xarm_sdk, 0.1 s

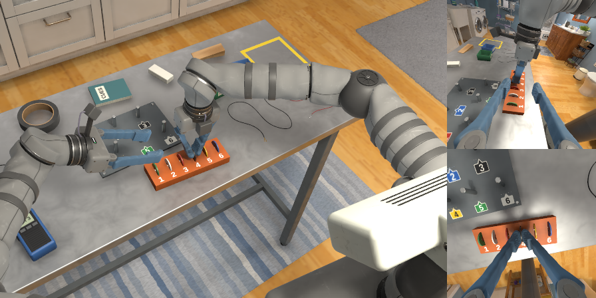R 610 6 50, 4 0 -100, 6 -100 0, 2. L 593 126 143, 3 -92 -38, -100 -5 4, 52. Camera -58 352 1005, 52 -34 -78, -44 -89 10
right.set_servo_cartesian([610.4, 5.7, 49.9, -179.9, -2.2, 3.6])
right.set_gripper_position(15)
left.set_servo_cartesian([592.7, 126.4, 142.6, 174.7, -67.4, -82.5])
left.set_gripper_position(356)

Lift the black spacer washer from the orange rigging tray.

right.set_servo_cartesian([610.6, 6.7, 76.8, -179.6, -2.1, 3.6])
right.set_gripper_position(0)
left.set_servo_cartesian([592.6, 126.4, 142.6, 174.7, -67.4, -82.5])
